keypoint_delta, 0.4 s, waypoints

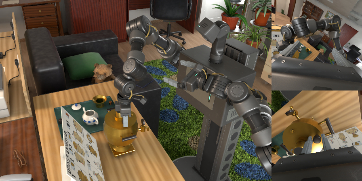R -41 865 1015, 0 100 0, 10 0 -100, 31. L 170 591 1019, -73 7 68, 64 -28 71, 110. Base. Camera 1094, 1 56 83, 100 -1 0

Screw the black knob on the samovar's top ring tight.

R499500500515500475487500525 B500500500
